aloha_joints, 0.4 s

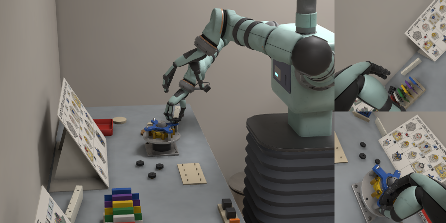R joints 39 86 -62 128 53 -47 64, 390 -280 115, -2 0 -100, 93 38 -2, 19, tips 12 25 104, 19 57 105, 3 56 104. L joints 99 88 -70 126 110 -91 91, 436 239 404, 0 0 -100, -100 0 0, 81, tips 13 10 103, 18 -89 104, 3 -90 105. Torso joints 307. Base. Camera 646 1688 859, -11 -94 -34, -99 11 0
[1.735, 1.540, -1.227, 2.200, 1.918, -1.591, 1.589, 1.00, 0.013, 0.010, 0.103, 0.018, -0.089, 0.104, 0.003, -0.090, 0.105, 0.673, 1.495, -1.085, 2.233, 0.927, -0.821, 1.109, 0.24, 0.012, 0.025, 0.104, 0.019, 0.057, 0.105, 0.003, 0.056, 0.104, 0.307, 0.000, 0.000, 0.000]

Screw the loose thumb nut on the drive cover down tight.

[1.737, 1.537, -1.227, 2.199, 1.919, -1.594, 1.591, 1.00, 0.013, 0.010, 0.103, 0.018, -0.089, 0.104, 0.003, -0.090, 0.105, 0.635, 1.210, -0.974, 2.303, 1.060, -1.880, 2.324, 0.06, 0.015, 0.042, 0.098, 0.017, 0.042, 0.100, 0.004, 0.052, 0.103, 0.307, 0.000, 0.000, 0.000]
